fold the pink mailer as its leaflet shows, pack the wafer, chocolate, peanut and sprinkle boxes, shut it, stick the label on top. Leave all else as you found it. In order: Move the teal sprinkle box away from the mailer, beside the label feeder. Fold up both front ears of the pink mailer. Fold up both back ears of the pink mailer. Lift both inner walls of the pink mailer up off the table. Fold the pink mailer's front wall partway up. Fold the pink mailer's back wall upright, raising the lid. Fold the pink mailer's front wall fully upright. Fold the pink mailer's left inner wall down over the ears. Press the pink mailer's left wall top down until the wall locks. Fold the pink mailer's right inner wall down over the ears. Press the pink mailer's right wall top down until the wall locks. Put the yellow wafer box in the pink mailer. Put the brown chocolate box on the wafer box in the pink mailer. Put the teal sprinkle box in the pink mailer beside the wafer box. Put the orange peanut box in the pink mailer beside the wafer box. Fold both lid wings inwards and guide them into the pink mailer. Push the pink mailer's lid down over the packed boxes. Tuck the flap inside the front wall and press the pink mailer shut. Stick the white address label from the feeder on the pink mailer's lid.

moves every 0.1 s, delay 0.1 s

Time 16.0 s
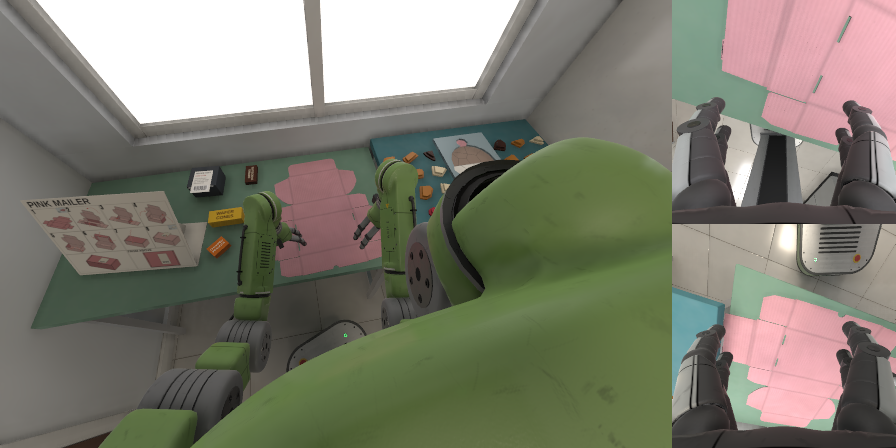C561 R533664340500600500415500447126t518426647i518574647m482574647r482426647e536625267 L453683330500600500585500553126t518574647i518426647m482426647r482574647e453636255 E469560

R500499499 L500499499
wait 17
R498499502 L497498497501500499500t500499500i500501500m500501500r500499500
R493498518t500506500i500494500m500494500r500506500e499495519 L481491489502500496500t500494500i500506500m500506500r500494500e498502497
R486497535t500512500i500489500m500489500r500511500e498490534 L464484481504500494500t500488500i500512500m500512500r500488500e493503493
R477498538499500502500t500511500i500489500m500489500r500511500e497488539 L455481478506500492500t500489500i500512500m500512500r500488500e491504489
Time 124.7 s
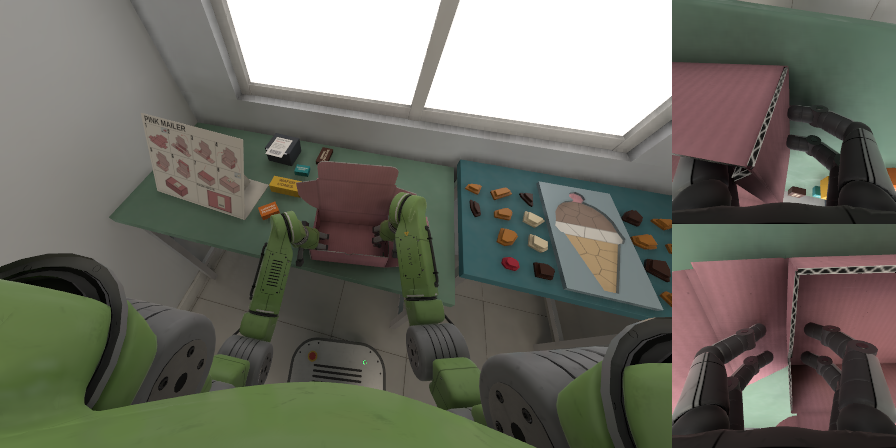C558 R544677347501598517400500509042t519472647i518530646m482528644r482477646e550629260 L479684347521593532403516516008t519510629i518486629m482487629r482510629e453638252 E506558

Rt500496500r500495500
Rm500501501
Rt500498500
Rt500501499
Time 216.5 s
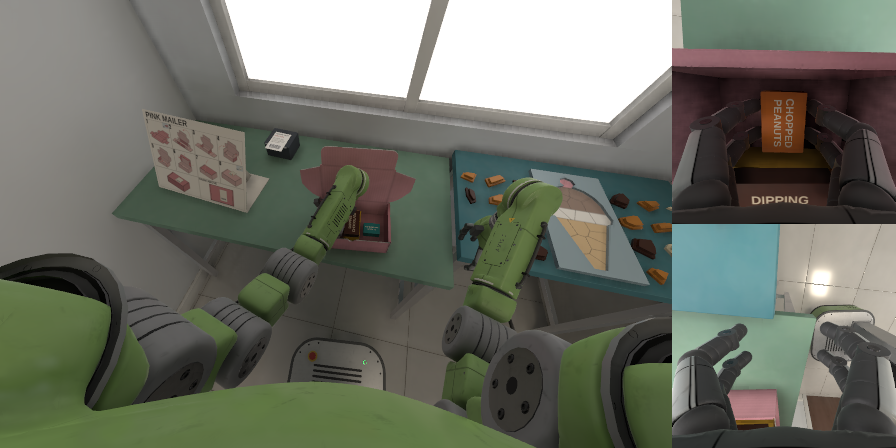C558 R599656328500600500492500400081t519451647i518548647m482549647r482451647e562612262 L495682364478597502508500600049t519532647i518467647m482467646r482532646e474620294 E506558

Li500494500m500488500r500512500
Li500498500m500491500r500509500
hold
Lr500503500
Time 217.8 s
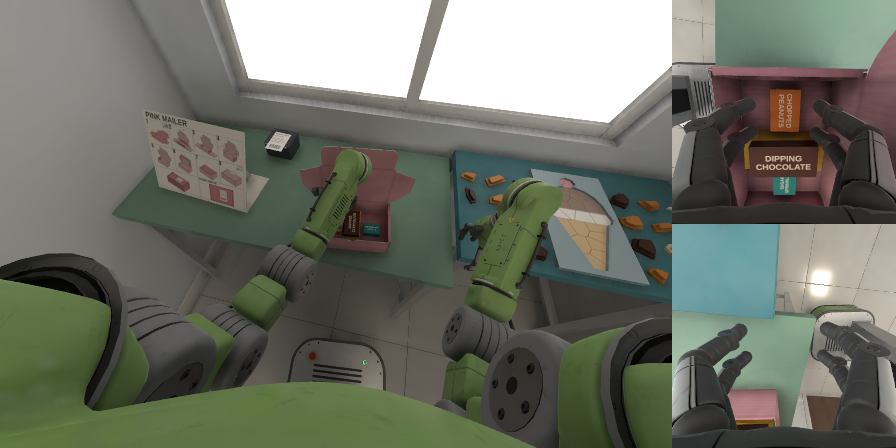C558 R599656328500600500492500400081t519451647i518548647m482549647r482451647e562612262 L495664363478598503509499600063t519540647i518460647m482460647r482541646e474616293 E506558

Re500501501 L499483498e501486502
hold
hold
hold
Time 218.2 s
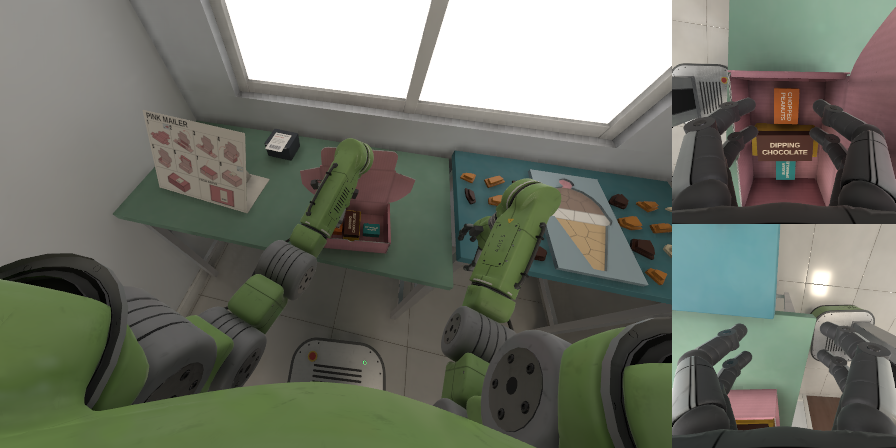C558 R599657328500600500492500400081t519451647i518548647m482549647r482451647e562613262 L495659363478597502509500600063t519540647i518460647m482460647r482541646e474611294 E506558

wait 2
L498499499
hold
L498499499
hold
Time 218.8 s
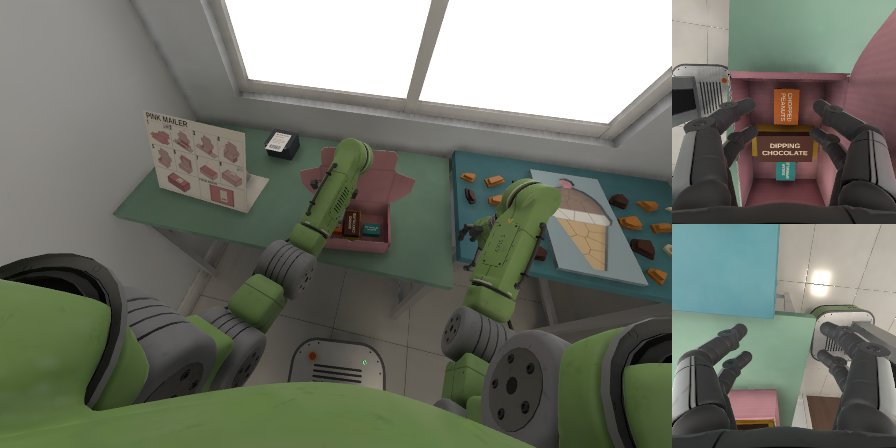C558 R599657328500600500492500400081t519451647i518548647m482549647r482451647e562613262 L495658363478597502508500600063t519540647i518460647m482460647r482541646e474611294 E506558

hold
R491486515500500502500t500503500i500498500m500497500r500503500 L485483500t500497500i500503500m500503500r500497500
R482474530500500504500t500508500i500492500m500492500r500508500 L471466502500500499500t500492500i500508500m500508500r500491500
R478469536501500504500t500511500i500488500m500488500r500512500 L465460503500500497500t500488500i500512500m500512500r500488500
R478469536501500504500t500509500i500488500m500488500r500512500 L464461502499500495500t500488500i500512500m500512500r500488500
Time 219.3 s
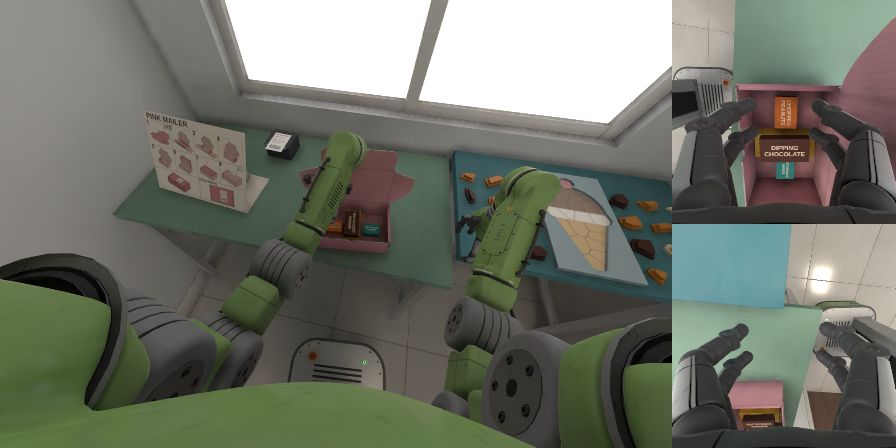C558 R595652335497600500492500400076t519454647i518546647m482546647r482454647e563609268 L488651363478598502508500600058t519537647i518463647m482462647r482538646e471607293 E506558

R479469536501500505500t500509500i500488500m500488500r500512500 L464460502499500492500t500497500i500504500m500504500r500497500
R480469535501501505500t500512500i500488500m500488500r500512500 L465460502499500490500t500494498i500509498m500509498r500491498
R480470534501501505500t500505500i500497500m500497500r500503500 L467462503498499490500t500498500i500503500m500503500r500497500
R479470535501500505500t500509497i500488497m500488497r500512497 L470464506498499490500t500496499i500505499m500504499r500496499
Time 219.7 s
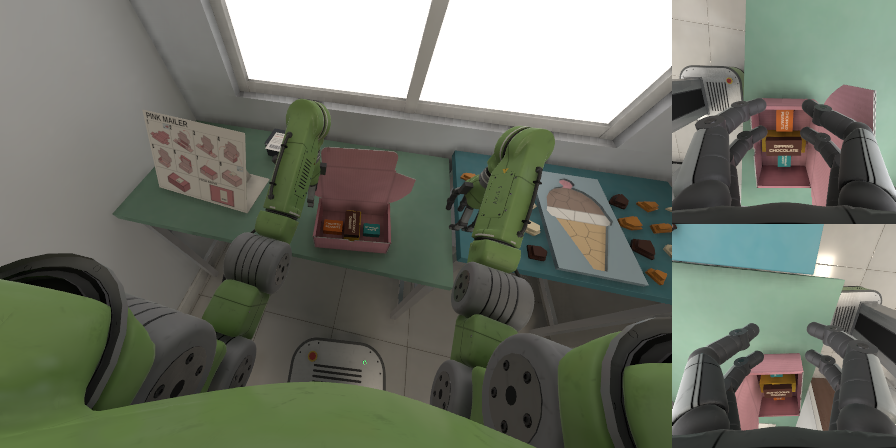C558 R586639350490600500491499400049t519467647i518532647m482532647r482468647e566599281 L474634364490599502508499600038t519527647i518473647m482472646r482528646e463598292 E506558

R478472535501500505500t500503500i500497500m500498500r500503500 L479472512498499489500t500500501i500499501m500500501r500501501
R475476533502500505500t500506499i500493499m500493499r500507499 L489482520498500489500r500500501
R468484531502500504500t500515496i500480494m500480494r500520494 L502493530499500490500m500499501
R462492529501501503500t500502500i500496500m500497500r500503500e489486521 L512502536499499490500t500501500
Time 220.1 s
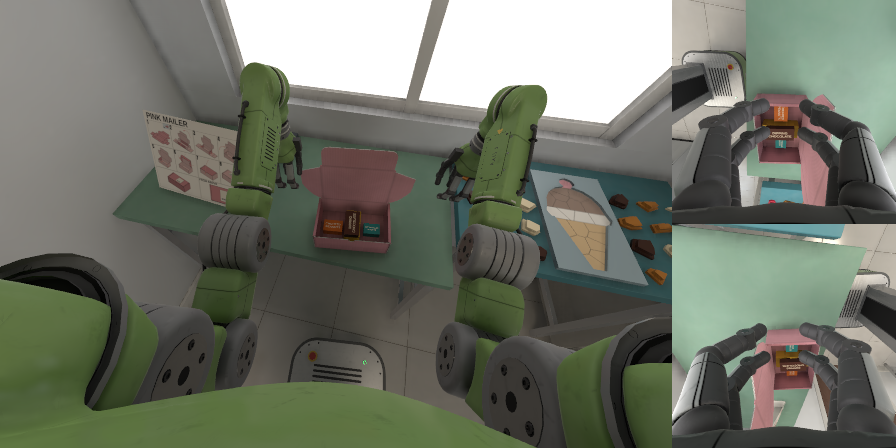C558 R576627366483599501491499400035t519474646i518525646m482526646r482475646e566589295 L465622370506600499507501600033t519524647i518476647m482475646r482526646e456587298 E506558

R459496527501501503500t500497502i500505502m500504502r500495502 L515506535500499491500
R460497525t500492503 L514506529501499492500
R475498514 L509503515
hold
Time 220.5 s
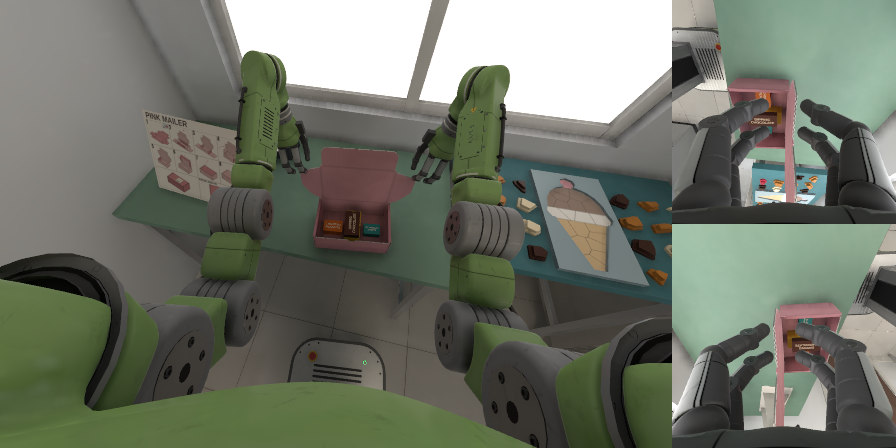C558 R558625378479598501490499400030t519476647i518523646m482523646r482477646e560585303 L471624384520598497507501600034t519525647i518475647m482475647r482525647e455589313 E506558

Ri500501500 Le500483496
hold
L501499498500500500500
hold
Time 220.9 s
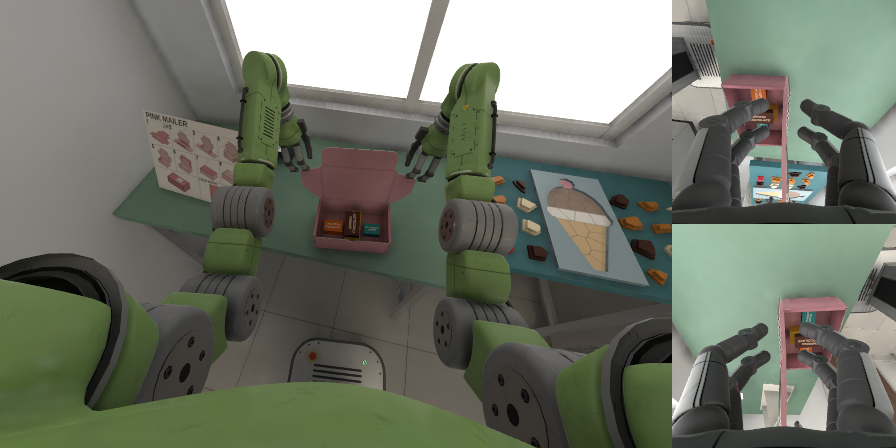C558 R556624379479598502490500400034t519475647i518525647m482525647r482475647e559585304 L472624386521598499506500600034t519525647i518475647m482475647r482525647e455590314 E506558

R500501500
R501501500
hold
L500499498
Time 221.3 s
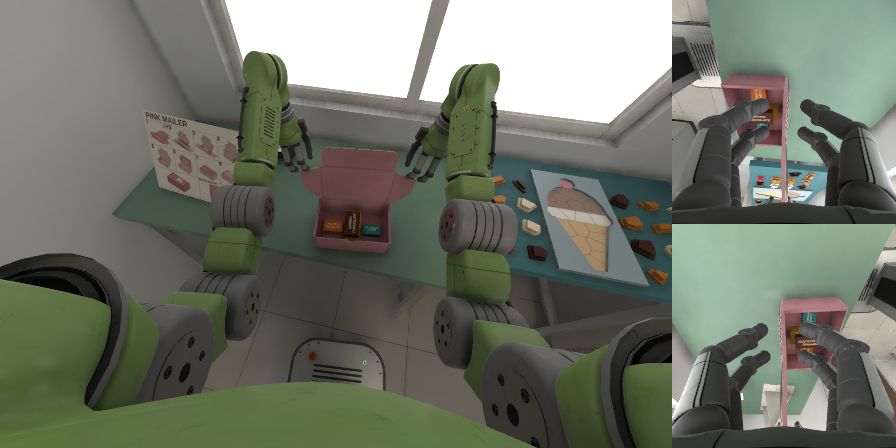C558 R557625379479598502490500400034t519475647i518525647m482525647r482475647e560585304 L472624386521598498506501600034t519525647i518475647m482475647r482525647e456589314 E506558

hold
hold
hold
hold
hold
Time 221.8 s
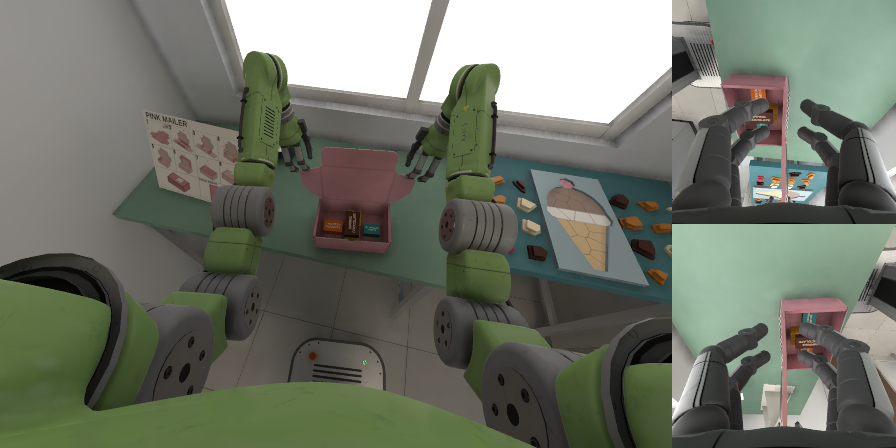C558 R557625379479598502490500400034t519475647i518525647m482525647r482475647e560585304 L472625386521598498506500600034t519525647i518475647m482475647r482525647e456590314 E506558

hold
hold
R500499498
R500498497
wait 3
R496513498t500506500i500495500m500495500r500505500 L503512498t500495500i500506500m500506500r500495500
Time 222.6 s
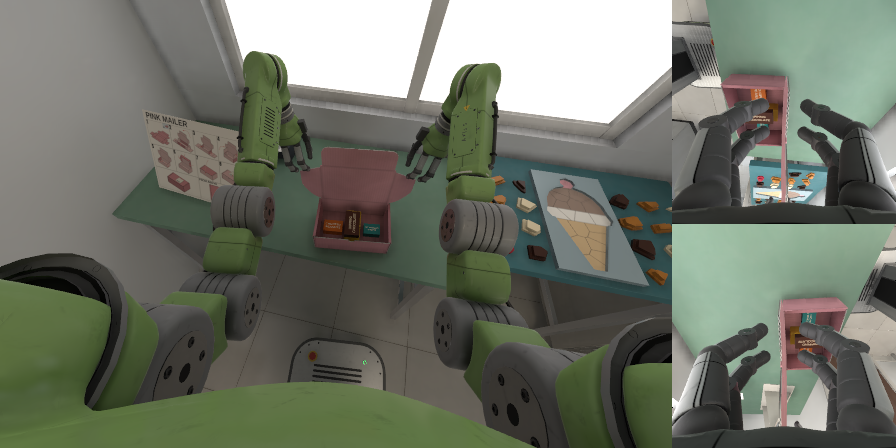C558 R557625379479598502490500400034t519475647i518525647m482525647r482475647e560585304 L472624386521598498506500600034t519525647i518475647m482475647r482525647e456590314 E506558

R493526499 L506526497e502514497
R493532499t500506500i500495500m500495500r500506500e498514501 L507532497t500495500m500506500r500495500e503515494
R493529499t500506500i500494500m500495500r500506500e497519499 L506529497t500495500i500506500m500506500r500495500e502507498
R494521498t500506500i500495500m500495500r500506500 L504521497t500495500i500506500m500506500r500495500
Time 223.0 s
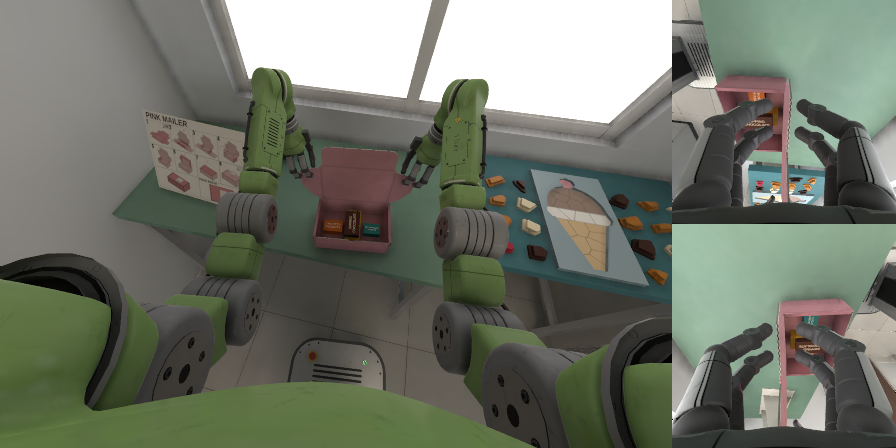C558 R555634379479598501490499400024t519481647i518521647m482520647r482479647e559591303 L474634385521598498506501600024t519521647i518480647m482480647r482521647e457594312 E506558

R497512498t500506500i500494500m500495500r500506500 L503512497t500495500i500506500m500506500r500495500
R499504499t500506500i500494500m500494500r500506500 L501505498t500495500i500506500m500506500r500495500
Rt500506500i500494500m500494500r500506500 Lt500495500i500506500m500506500r500495500
Rt500501500i500494500m500494500r500506500 L500499499t500495500i500506500m500506500r500495500
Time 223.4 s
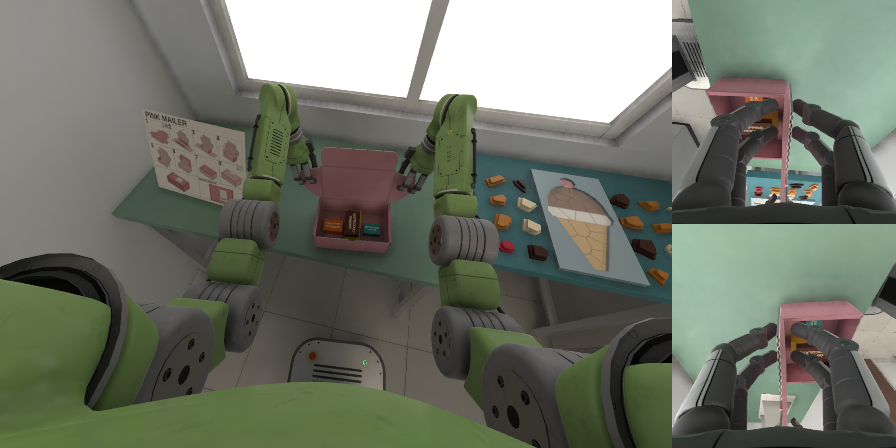C558 R553640379479598502490500400011t519488647i518515647m482515647r482486647e558596302 L475640385521598498506501600012t519515647i518487647m482486647r482515647e457596311 E506558

R500499498i500494500m500494500r500506500 Lt500495500i500506500m500506500r500495500
Ri500494500m500494500r500506500 Lt500495500i500506500m500506500r500495500
R500499498500499500500t500502499i500498499m500498499r500502499 Lt500495500r500495500
Rt500512494i500485492m500485492r500516491 Lt500500499i500501499m500501499r500494500
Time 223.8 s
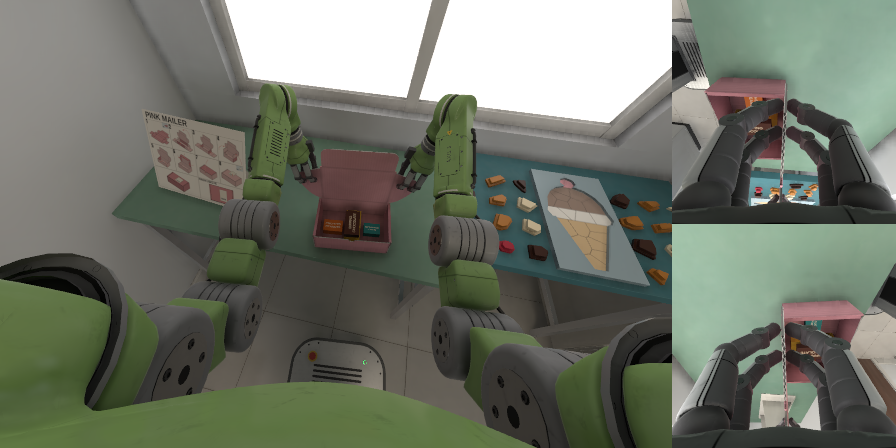C558 R553640379479598502490500400003t519489647i518508647m482508647r482491648e558596302 L475640385521598498506500600001t519509647i518493647m482492648r482510647e457596311 E506558

Rt500522488i500472482m500473482r500530481 Lt500493497i500511495m500511495r500491496
Rt500526484i500465474m500464474r500538473 Lt500483491i500525485m500526485r500478487
Rt500525485i500465475m500465475 Lt500474484i500537474m500537474r500466476
Rt500524486i500466476r500536475 Lt500473483i500538472m500539472r500464474
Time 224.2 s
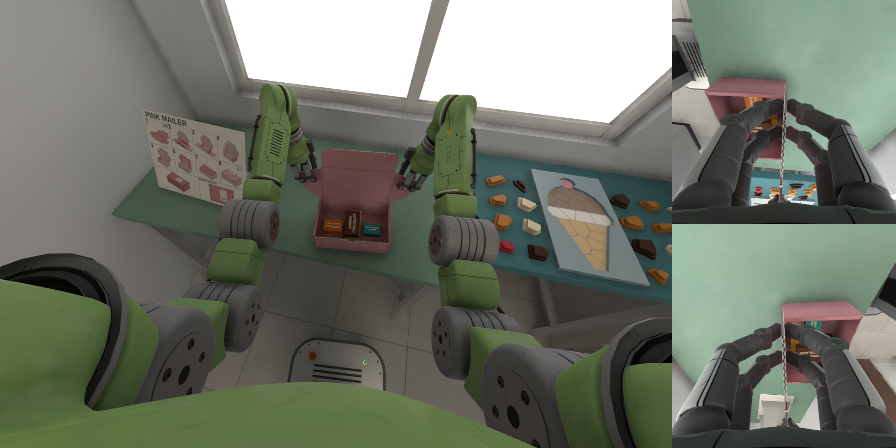C558 R553640379479598501491499400000t519493645i518506645m482506645r482493646e558596302 L475640385521598498506501600000t519508646i518494647m482494647r482507646e457596311 E506558

hold
Lr500465475
hold
R500499498500504500500 L499499497501496499500
R499499495500511500500 L499499495501489499500
R498498492501516500500 L500499492500484500500
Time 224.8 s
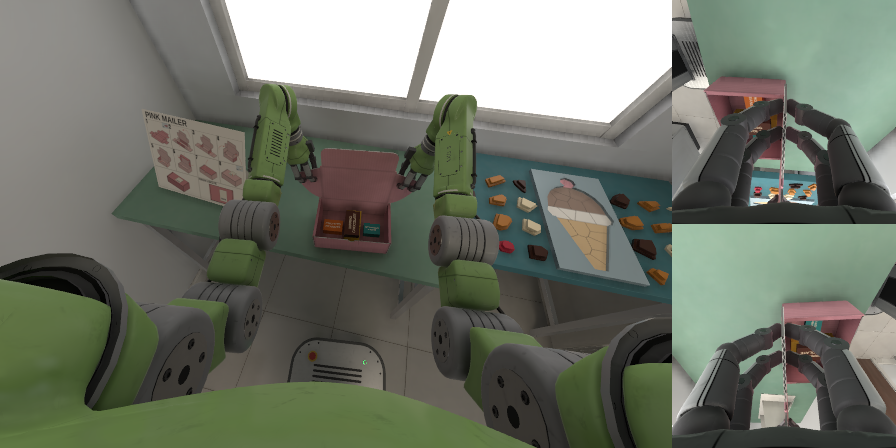C558 R553640379479598502489500401000t519493645i518506645m482506645r482494646e558596302 L475640385521598499504500600000t519507646i518495646m482494647r482507646e457597310 E506558

R498498491501517500500 L500498491500483500500
R498499492500517500500 L500499492500483500500
R497499493500517500500 L501500493500483500500
R497500493500517500500 L502500493500483500500
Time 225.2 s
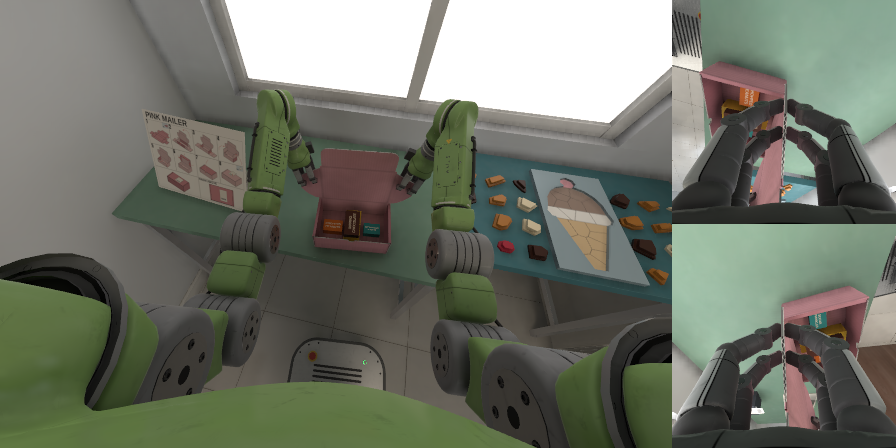C558 R552640376481598508465500406000t519493645i518506645m482506645r482494646e557601298 L476640382521598505480500598000t519507646i518495646m482494647r482506646e457602306 E506558

R497499493500517500500 L502499492500483499500
R496499493500517500500 L502499492501483499500
R495499493501517500500 L502499493501483500500
R495499494501517500500 L503499493500483500500
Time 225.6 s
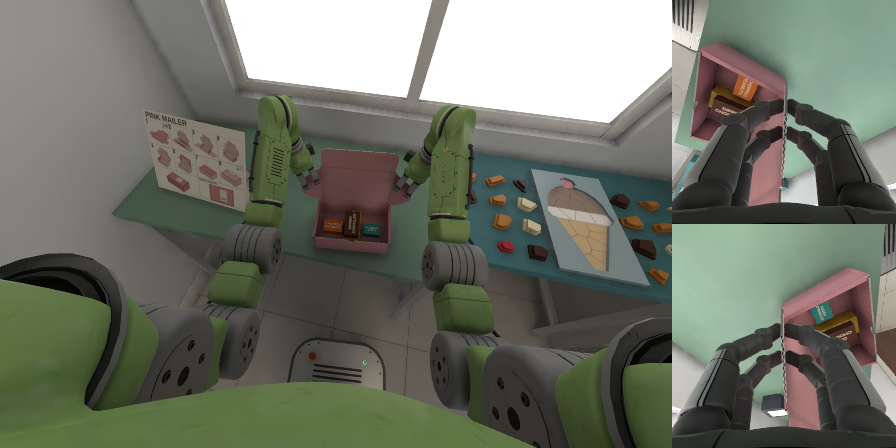C558 R551640374483598513442501418000t519493645i518506645m482506645r482494646e556606293 L476640380519598511455499589000t519507646i518495646m482494647r482506646e458607301 E506558

R496499494500517501500 L503499493500483499500
R495499495500518501500 L504500494500483499500
R495499495500518500500 L504500494500483500500
R495499495500517500500 L504499494500483500500
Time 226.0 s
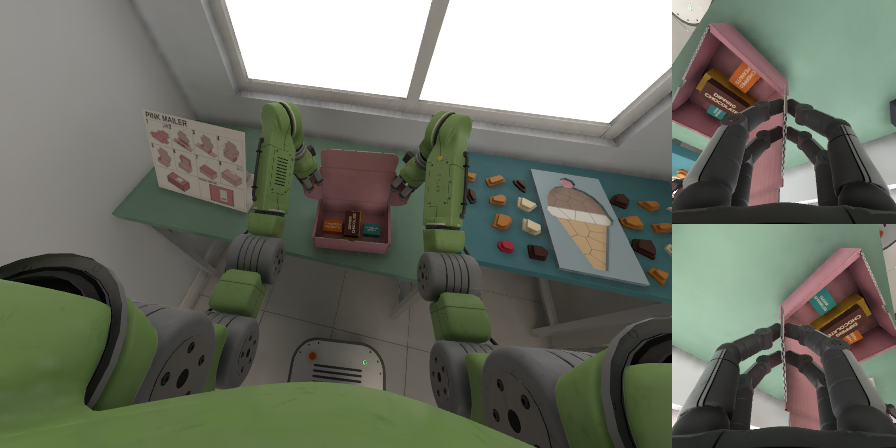C558 R549640372487598518423501436000t519493645i518506645m482506645r482494646e554610290 L478640378516597515434499575000t519507646i518495646m482494646r482507646e459611298 E506558

R494499495501517500500 L504499494501483500500
R494499495501517500500r500534476 L505499494501483499500
R494499496500517501500 L505499495500483499500
R494499497500517501500 L505499496500483500500
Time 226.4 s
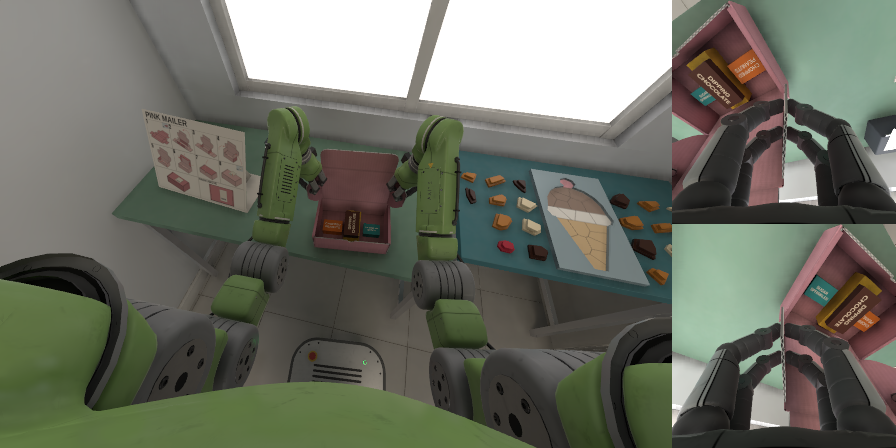C558 R547640370492597521409502458000t519493645i518506645m482506645r482494646e552613287 L480640376512597520417499555000t519507646i518495646m482494646r482507646e460614295 E506558

R494500497500517500500 L505500496500483500500
R494500497501517500500 L506500496500483499500
R494499498501517501500 L506499496501483499500
R493498498501517501500 L506499496501483500500
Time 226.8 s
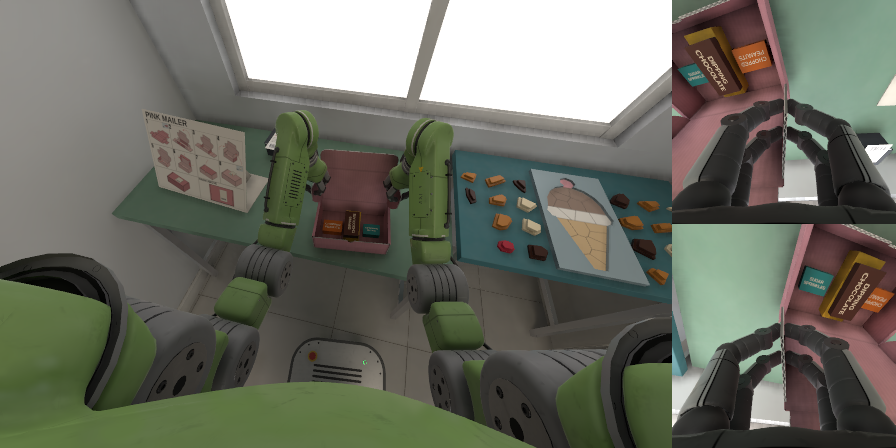C558 R545640369497597523401501483000t519493645i518506645m482506645r482494646e549615286 L482640375507597522405500532000t519507646i518495646m482494646r482507646e463615294 E506558

R493499498500517500500 L506499497500483500500
R494500496503514500500 L505500495503485499500
R495502492507510500500 L503502491507490498500
R497505487511506500500 L501505487511495498500
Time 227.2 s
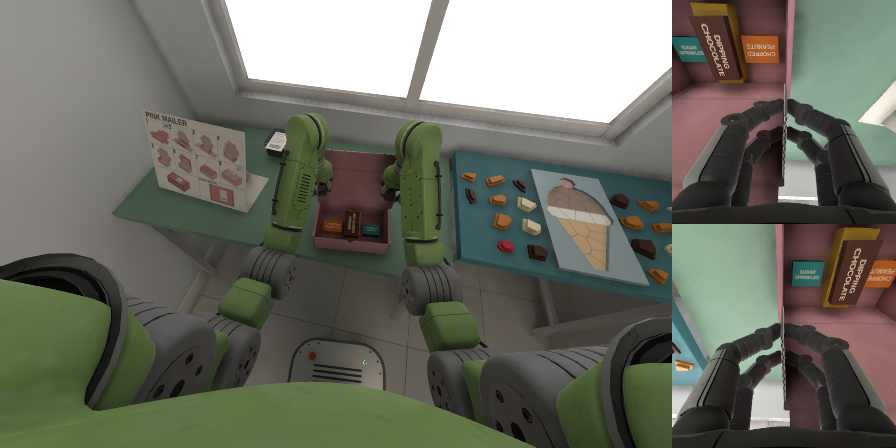C558 R542641369502597525400500507000t519493645i518506645m482506645r482494646e547617285 L484640374502597525400500508000t519507646i518495646m482494646r482507646e465617292 E506558

R497506484515502499500 L499506483515498498500
R498505486513500499500 L499505485513499499500
R499502492 Le497515489
hold
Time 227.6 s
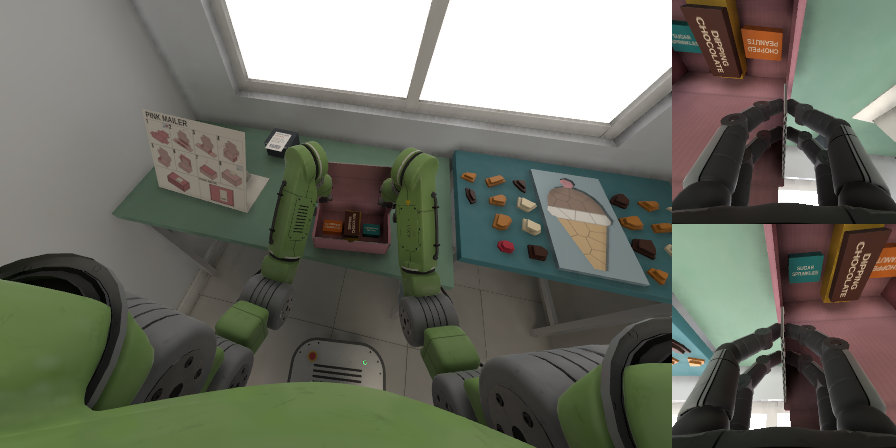C558 R542643364504590542401499512000t519493645i518506645m482506645r482494646e547627273 L484643369503590543400501503000t519507646i518495646m482494646r482507646e463628281 E506558

R500501502500500500500 L500501502500500500500
hold
hold
hold
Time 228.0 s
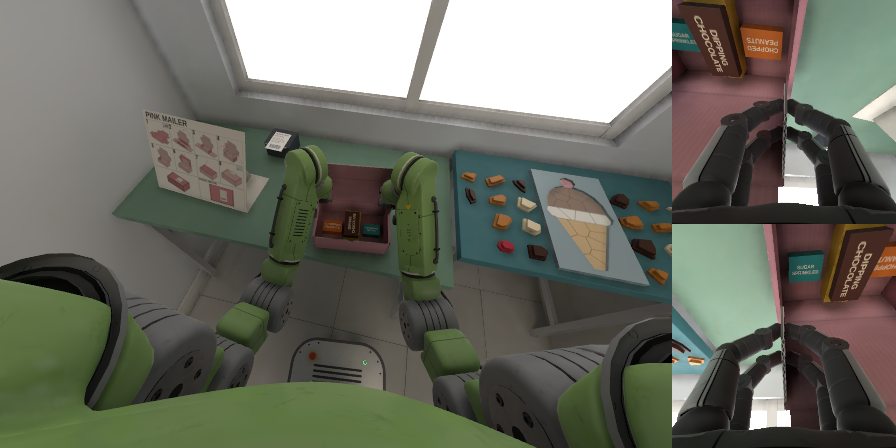C558 R542643364504590543401499512000t519493645i518506645m482506645r482494646e547628272 L484643369503590543400501503000t519507646i518495646m482494646r482507646e463629280 E506558

hold
L501499498
L501499498
hold
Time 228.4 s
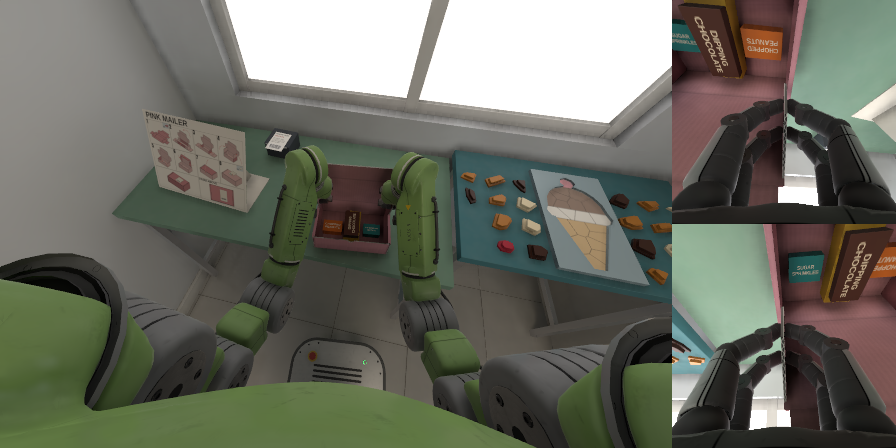C558 R542643364504590543401499512000t519493645i518506645m482506645r482494646e547628272 L484643369502590543400501503000t519507646i518495646m482495646r482507646e463629280 E506558

hold
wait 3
R499504493507500499500 L500504493507501499500
R499509487513500498500 L499508487513501499500
R499510484516499498500 L499509484516501499500
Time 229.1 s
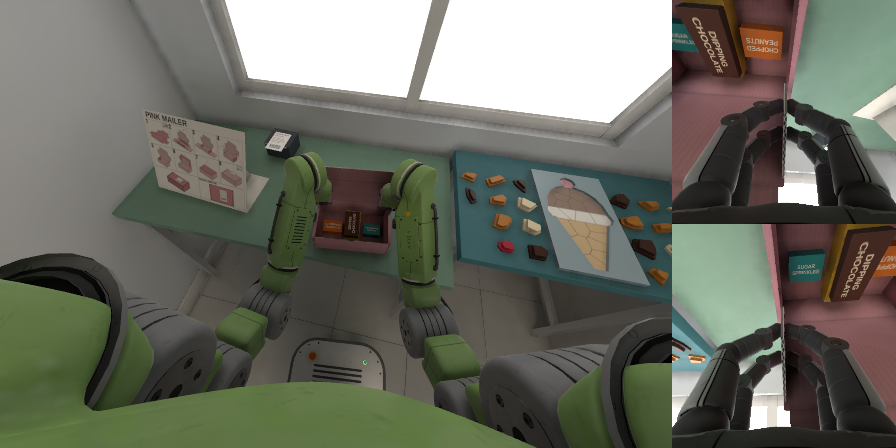C558 R542644362505587549401499512000t519493645i518506645m482506645r482494646e547629269 L484644367503587549400502504000t519507646i518495646m482495646r482507646e462631276 E506558

R499511485516499498500 L499510485516501499500i500537474m500537473r500464474
R499512487515499498500 L498511487516501499500
R499513489515499498500 L499513489516501499500
R499514490516500498500 L499513490516500498500
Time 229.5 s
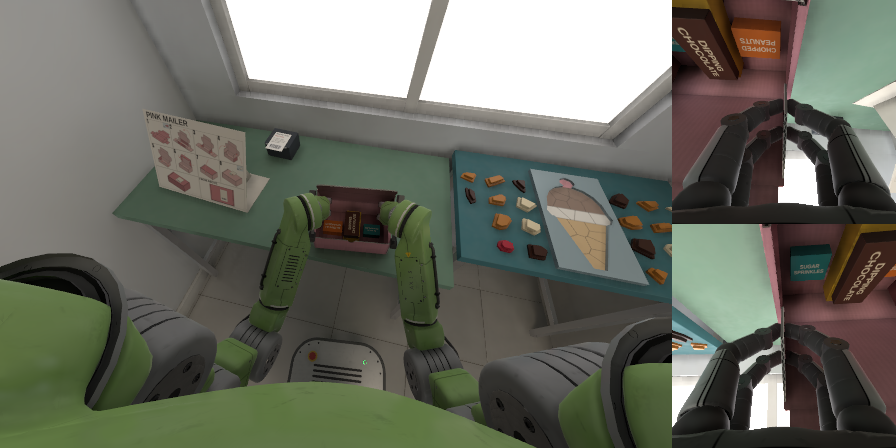C558 R541649358506574567401499510000t519493645i518506645m482506645r482494646e550637251 L484649362505573568400501505000t519507646i518495646m482494646r482507646e456639259 E506558

R499514489516500498500 L499513490516500498500
R499515490516499498500 L499514490516501499500
R499514491515499498500 L499513491515501499500
R499509494510499499500 L499508494509501499500
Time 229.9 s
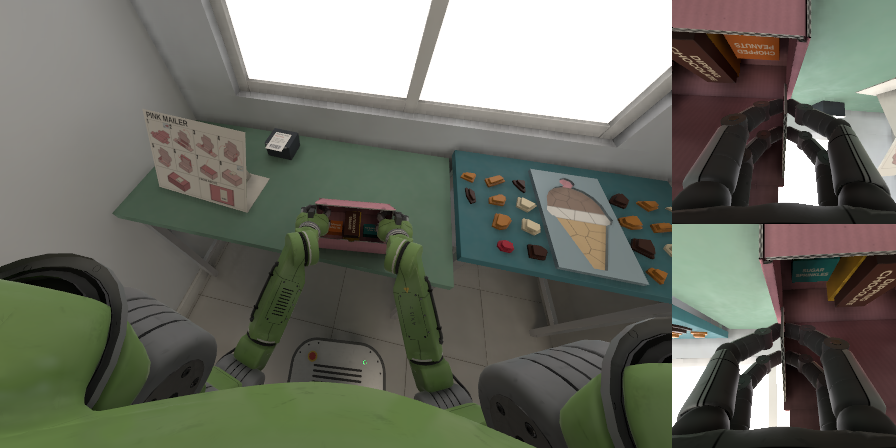C558 R541654355507557582400499509000t519493645i518506645m482506645r482494646e553640233 L483655359506556582400502507000t519507646i518495646m482494646r482507646e449641242 E506558

hold
L500500500501500500500
hold
hold
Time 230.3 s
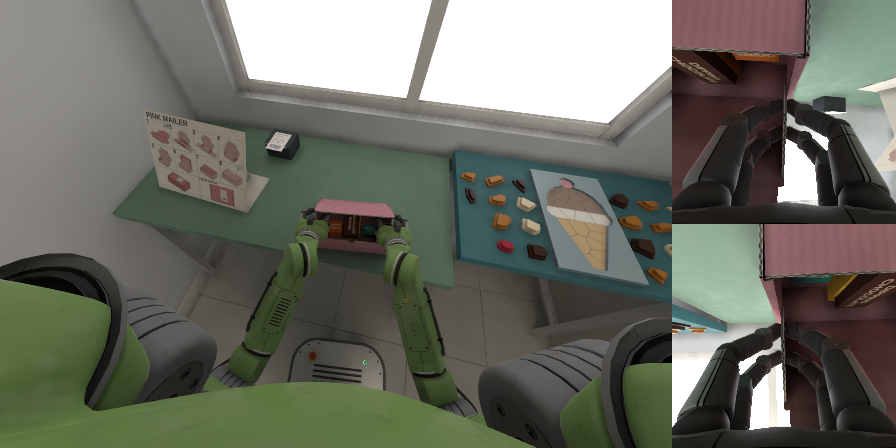C558 R541656354507552585400499509000t519493645i518506645m482506645r482494646e555640227 L483656358507552585400502507000t519507646i518495646m482494646r482507646e446641237 E506558

Lt500480489i500529482m500530482r500471482
Lt500493497i500511495m500511495r500489495
Lt500501500i500499500m500499500r500501500
Lt500501500r500501500
Lt500501500i500498500m500499500r500501500
Lt500501499i500498499m500498499r500501499
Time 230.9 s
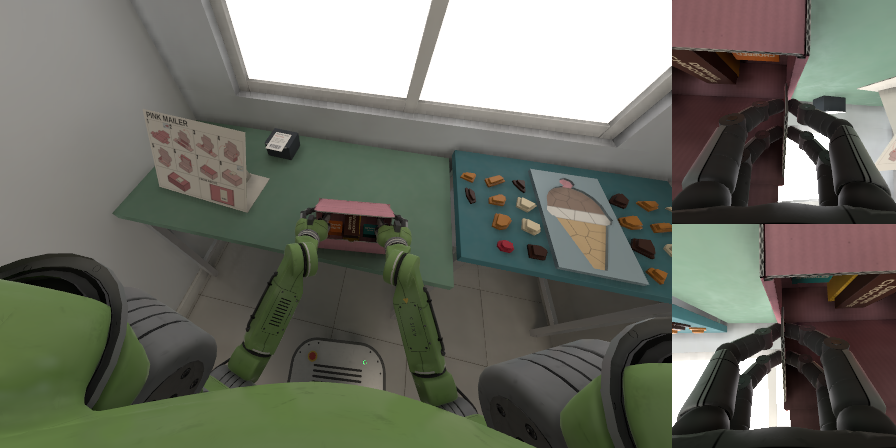C558 R541656354507552585400499509000t519493645i518506645m482506645r482494646e555640228 L483656358507552585400502507001t519510647i518493647m482492647r482509647e446641237 E506558

Lt500505499i500493499m500493499r500505499
Lt500512499i500487500m500487499r500512499
Lt500519499i500483501m500483500r500517500
Lt500519501i500481501m500482501r500518501
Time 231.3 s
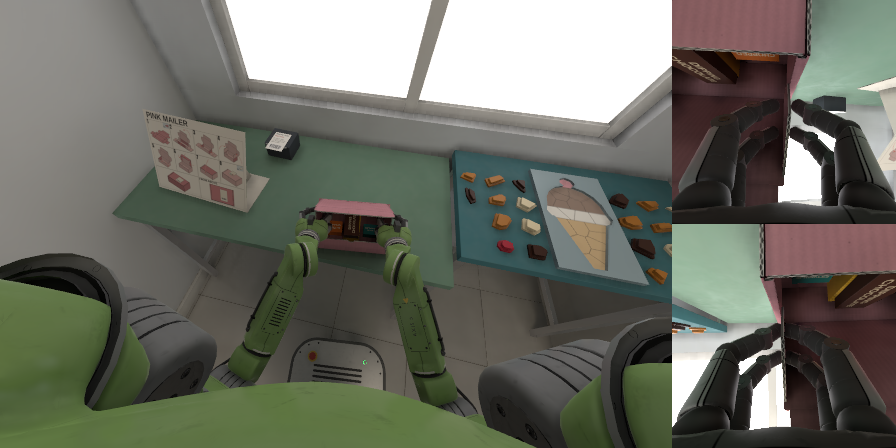C558 R541656354507552585400499509000t519493645i518506645m482506645r482494646e555640227 L483656358507552585400502507018t519518646i518485646m482484646r482516646e446641237 E506558

Lt500517501i500481501m500481501r500518501
Lt500513501i500483500m500483500r500516500
Lt500508500r500511500
hold
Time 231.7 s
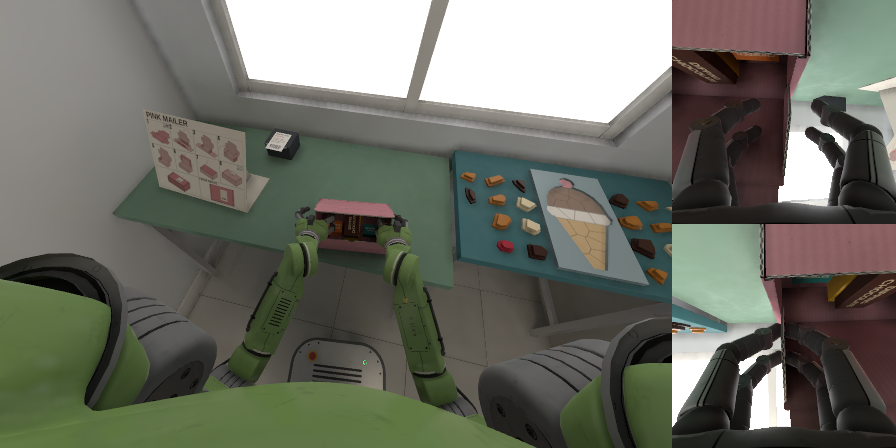C558 R541656354507552585400499509000t519493645i518506645m482506645r482494646e555640228 L483656358507552585400502507060t519539647i518463647m482463647r482537647e446641237 E506558

Lt500501500
hold
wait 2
L500497498500500501500
L498489489497503504500
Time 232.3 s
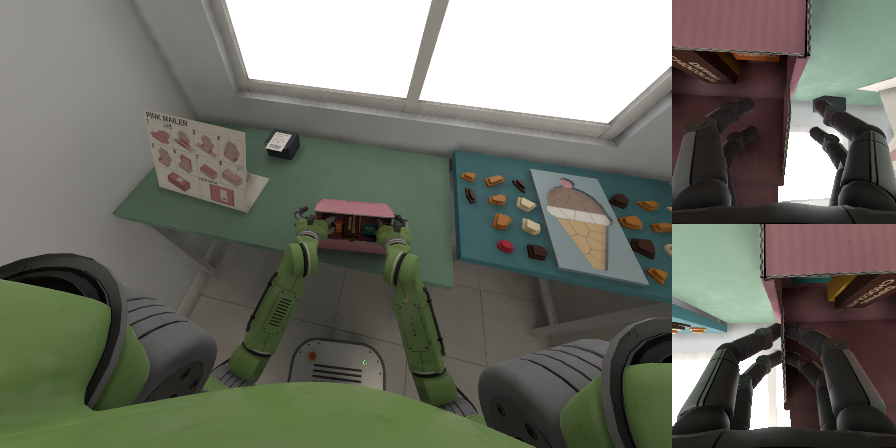C558 R541656354507552585400499509000t519493645i518506645m482506645r482494646e555640228 L483656358507552585400502507066t519541647i518460647m482459646r482541647e446641237 E506558

Rt500524485m500465474r500534477 L495479478494507507500
L494473473492510509500
L496470474491511510500
L500472480492513511500
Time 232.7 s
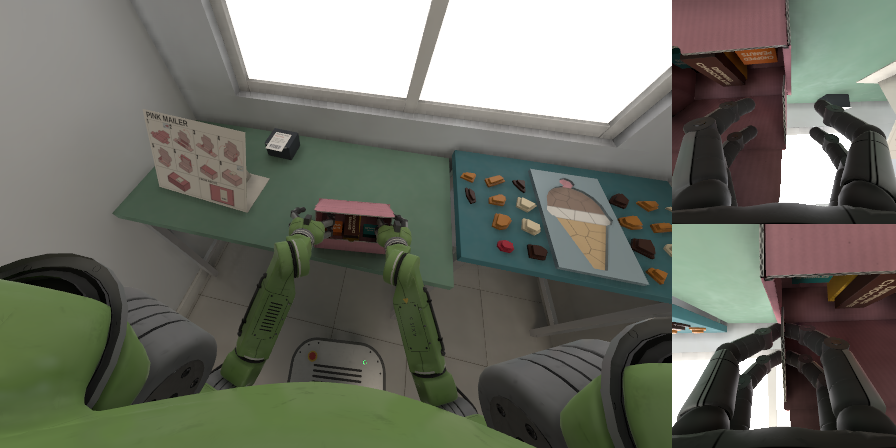C558 R541656354507552585400499509000t519493645i518506645m482506645r482494646e555640228 L482647349510560579402492519066t519541647i518460647m482459646r482541647e446639235 E506558

L503476487494514511500
L506479493496514511500
L508480496496514512500
L509481498496514512500
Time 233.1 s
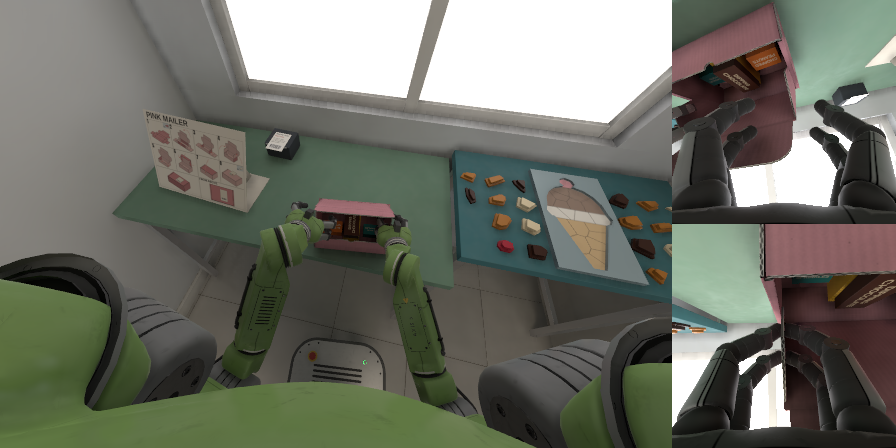C558 R541656354507552585400499509000t519493645i518506645m482506645r482494646e555640228 L484637344515569571411479539066t519541647i518460647m482459646r482541647e448637240 E506558

L509481498496514511500e513494526
L509481497496514511500e512493527
Re500498499 L509480497497515511500e512488524
Re500501500 L509481497497515511500e511484521
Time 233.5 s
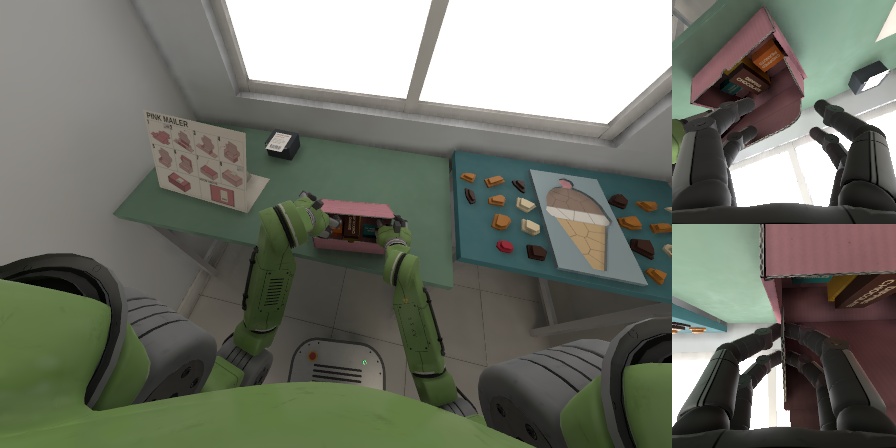C558 R541657354507552585400499509000t519493645i518506645m482506645r482494646e555641227 L488629343517575563426468559066t519541647i518460647m482459646r482541647e453636251 E506558

Re500503500 L509481497496514512500e510481520
Re500503500 L509481497496514512500e510477518
L509481497496515511500
L509481498496515511500
